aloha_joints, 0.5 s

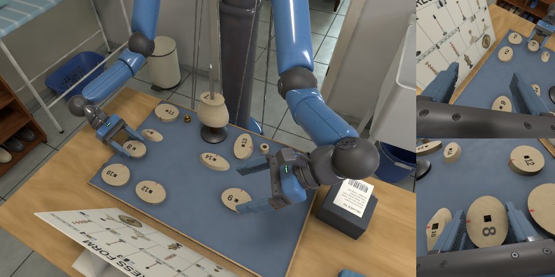R joints 8 19 67 59 -94 83, 544 -86 38, 0 86 -51, 100 0 0, 62. L joints 33 42 72 61 -110 107, 640 362 271, 35 -76 -55, -91 -42 0, 82. Torso joints 698. Base. Camera 929 463 821, -53 -33 -78, -48 88 -5
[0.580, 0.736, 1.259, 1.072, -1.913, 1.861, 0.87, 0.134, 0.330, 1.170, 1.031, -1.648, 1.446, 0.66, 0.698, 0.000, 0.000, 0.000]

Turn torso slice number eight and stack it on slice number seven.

[0.579, 0.737, 1.257, 1.072, -1.912, 1.860, 0.87, 0.036, 0.256, 1.546, 1.095, -1.737, 1.791, 0.58, 0.698, 0.000, 0.000, 0.000]
